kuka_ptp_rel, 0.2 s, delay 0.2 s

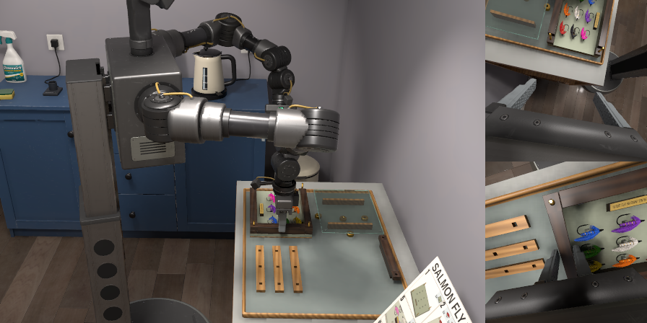R joints 93 28 -125 119 -58 -13 12, 413 -218 869, 0 0 -100, 27 96 0, 27. L joints 94 33 -107 95 -55 19 50, 527 148 972, -12 -43 -90, -96 27 0, 110. Torso joints 795. Base. Camera -80 -1517 1850, 24 84 -48, 96 -26 1

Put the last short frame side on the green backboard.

R: PTP_REL {A1 2.17, A2 1.14, A3 0.87, A4 1.18, A5 -1.05, A6 1.73, A7 1.65}
L: PTP_REL {A1 0.01, A2 -0.05, A3 0.00, A4 -0.02, A5 -0.01, A6 0.00, A7 0.03}
